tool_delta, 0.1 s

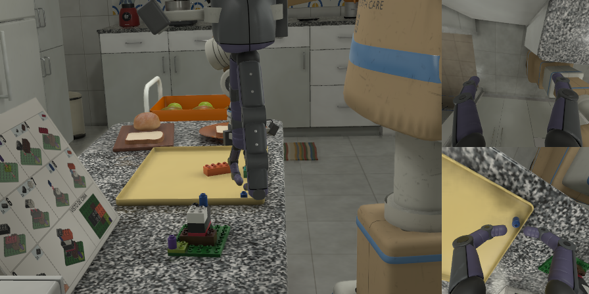R 31 438 1269, 0 100 0, 35 0 -94, 25, tips 0 -22 130, 0 20 130. L 18 149 521, 0 100 0, -6 0 100, 126, tips 0 75 146, 0 -74 147. Base. Camera 473, -1 26 97, 100 4 0

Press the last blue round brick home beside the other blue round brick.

R500500501500500500500t500500500i500500500 L500500500
